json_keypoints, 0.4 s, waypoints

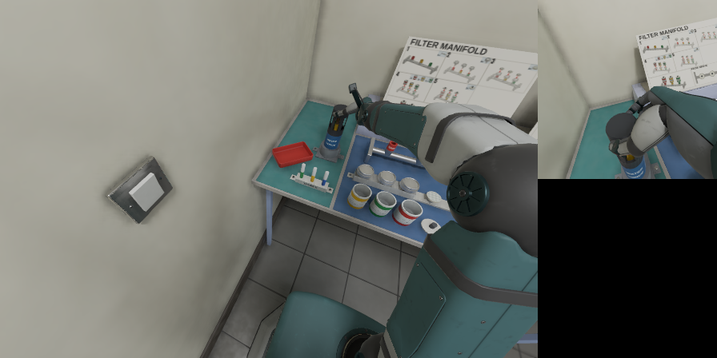R 693 243 210, 38 69 -61, 88 -48 0, 33, tips 15 13 124, 15 79 125, 6 43 71. Base. Camera 9 206 616, 57 27 -78, 43 -90 0
{"arm": {"points": [648.0, 160.0, 283.5, 669.7, 256.0, 209.7, 716.7, 230.5, 209.8], "thumb": [15.4, 12.6, 124.2], "index": [15.0, 78.7, 125.1], "middle": [6.3, 43.5, 71.4]}, "base": [0.0, 0.0, 0.000]}

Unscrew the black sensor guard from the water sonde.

{"arm": {"points": [669.6, 178.7, 307.6, 675.8, 251.5, 210.4, 712.2, 238.5, 210.7], "thumb": [16.5, 39.7, 119.2], "index": [17.5, 51.2, 119.1], "middle": [6.3, 43.6, 66.4]}, "base": [-0.1, 0.0, 0.000]}
